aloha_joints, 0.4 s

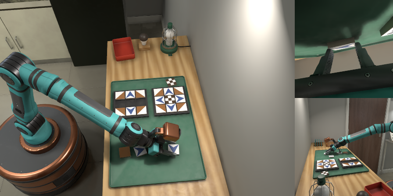R joints 24 17 97 56 22 -67, 920 -302 885, 82 -2 -57, 2 100 0, 49. Camera 843 -811 1935, -3 61 -80, 100 1 -3
[0.416, 0.294, 1.691, 0.973, 0.392, -1.164, 0.45]

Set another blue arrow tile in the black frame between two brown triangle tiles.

[0.412, 0.282, 1.681, 0.919, 0.390, -1.107, 0.39]
